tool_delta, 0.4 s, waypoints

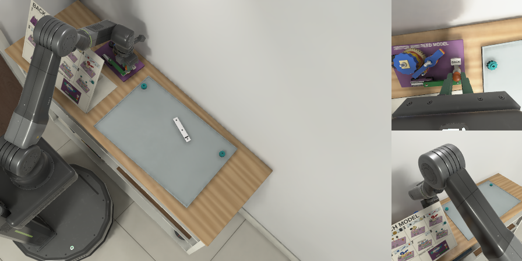R -149 1464 895, 0 100 0, 71 0 -70, 19. Base. Camera 2376, 10 92 37, 99 -11 0

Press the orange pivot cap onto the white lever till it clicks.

R501500503500500500481 B500500500
